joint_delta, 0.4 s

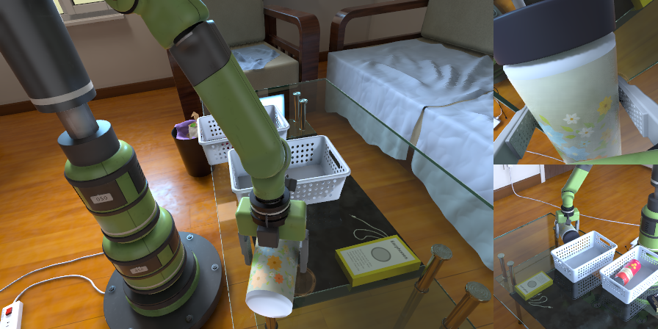R joints -6 114 36 -14 32 -107, 454 37 22, 4 -5 -100, 93 36 2, 93. Camera 612 -209 477, -50 62 -60, 82 56 -10

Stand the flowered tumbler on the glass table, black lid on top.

R488489528446473575502
